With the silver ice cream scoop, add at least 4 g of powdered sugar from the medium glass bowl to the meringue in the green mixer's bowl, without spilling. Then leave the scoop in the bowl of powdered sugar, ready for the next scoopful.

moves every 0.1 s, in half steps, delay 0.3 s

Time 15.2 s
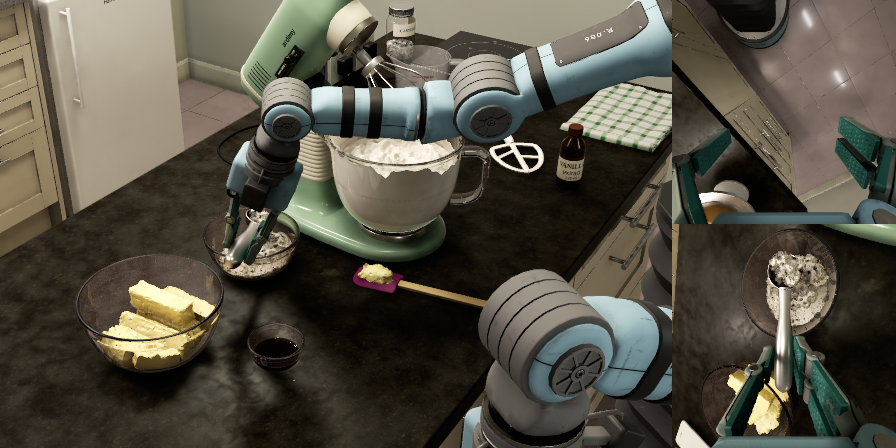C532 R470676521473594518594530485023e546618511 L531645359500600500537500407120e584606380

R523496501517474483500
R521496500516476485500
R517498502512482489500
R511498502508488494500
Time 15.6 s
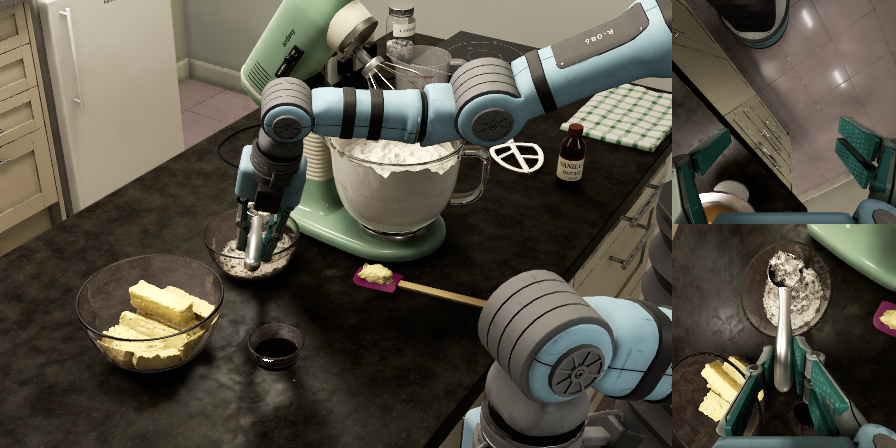C532 R475676521481595525598518509023e546620510 L531645359500600500537500407120e584606380

R506500502505494497500
R503500500
hold
hold
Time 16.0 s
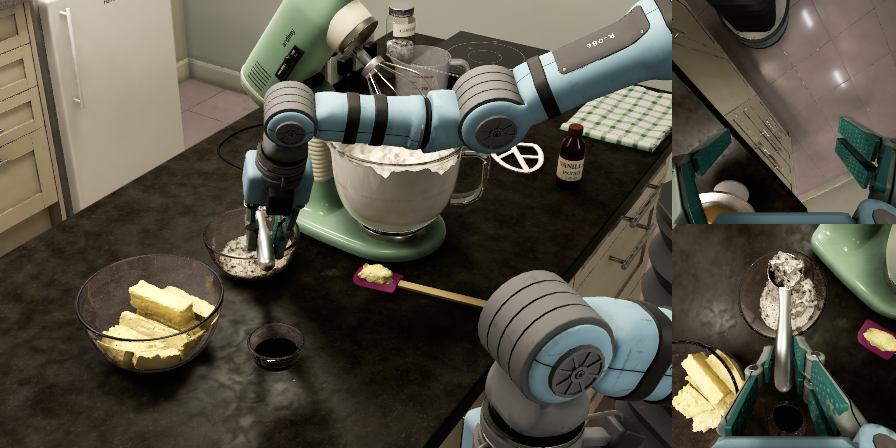C532 R477676521482594528598513518023e547621509 L531645359500600500537500407120e584606380

hold
hold
hold
R506492505499498502500
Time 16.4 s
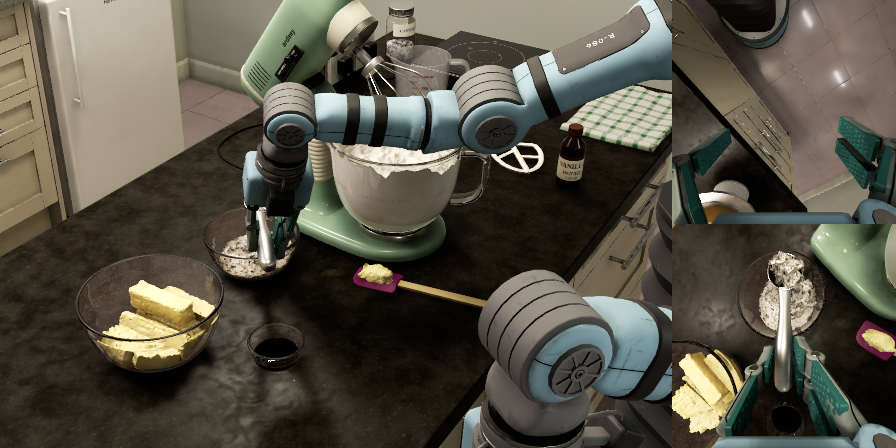C532 R477676521483594528598513518023e547621509 L531645359500600500537500407120e584606380

R512484510499496502500
R523468522496494505500
R535452533495492506500
R544438544495490506500
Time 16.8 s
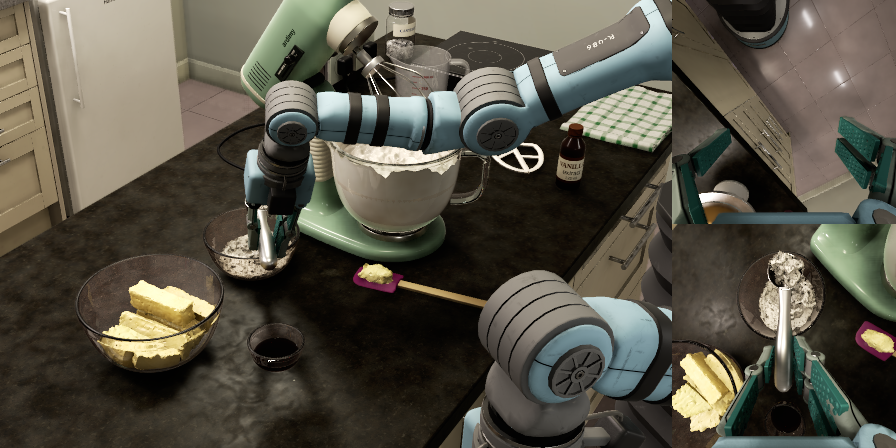C532 R478674522481594528597514519023e549624511 L531645359500600500537500407120e584606380

R552430550493488505500
R555430550493488505500
R557432547493490505500
R563440541495498506500
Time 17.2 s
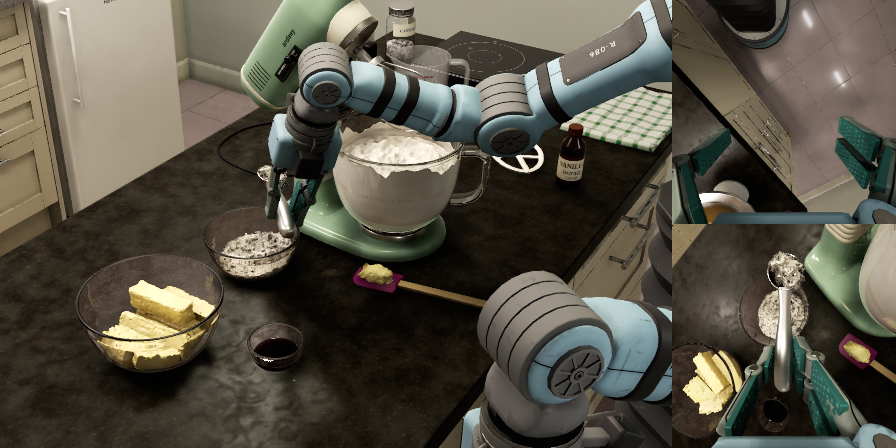C532 R486662530474594522595520525023e557630527 L531645359500600500537500407120e584605380

R569448530499504507500
R574460519501510508500
R570474508501516511500
R552486500498518514500
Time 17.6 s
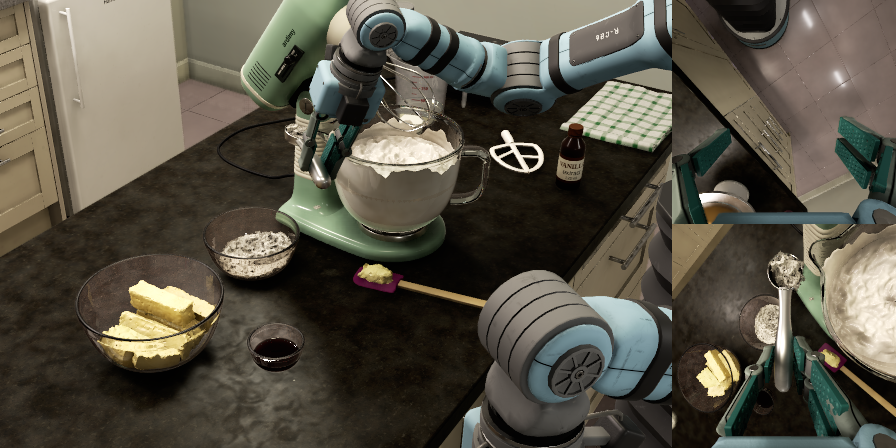C532 R499650538467592520592527527023e567624549 L531645359500600500537500407120e584605380

R531494495496518520500
R511500491493518526500
R499504489492516530500
R494506489492516533500
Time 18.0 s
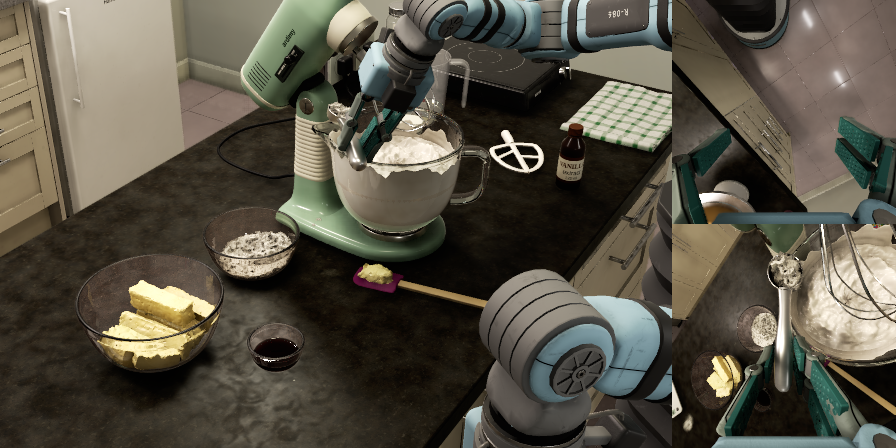C532 R510647538457587524590541514023e576613563 L531645359500600500537500407120e584605380

R494506489494516534500
R494504489495516536500
R494504489497516534500
R492504491498516536500
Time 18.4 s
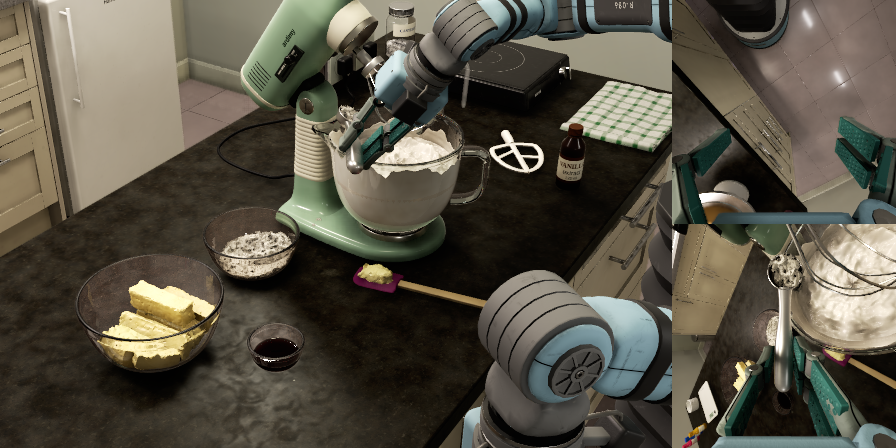C532 R509648536443578526581559503023e581610567 L531645359500600500537500407120e584606380

R494506492498516536500
R500504494498514536500
R502502494495512536500
R505500497494510537500
